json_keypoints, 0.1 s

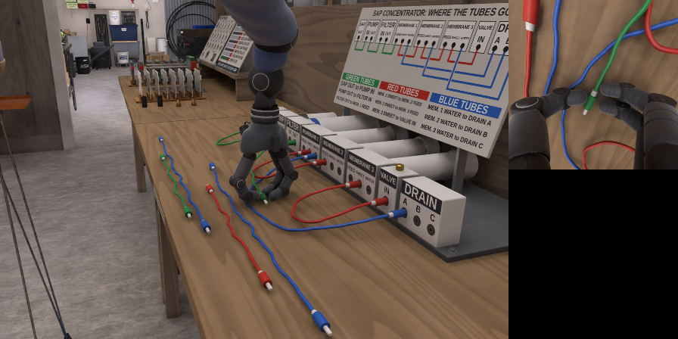R 598 -511 3, -2 0 -100, 100 -2 -2, 18, tips 0 -21 158, 15 19 160, -15 20 160. Base. Camera 63 -1278 391, 53 79 -32, 83 -56 0
{"arm": {"points": [601.4, -511.6, 123.0, 579.7, -510.6, 3.5, 617.2, -511.5, 2.6], "thumb": [0.0, -20.6, 158.1], "index": [15.2, 19.4, 159.8], "middle": [-15.2, 19.6, 160.0]}, "base": [0.0, 0.0, 0.000]}

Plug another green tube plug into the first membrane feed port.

{"arm": {"points": [601.4, -511.7, 123.0, 583.2, -510.7, 3.4, 613.7, -511.4, 2.6], "thumb": [0.0, -18.0, 158.1], "index": [15.2, 14.5, 159.8], "middle": [-15.2, 14.7, 160.0]}}
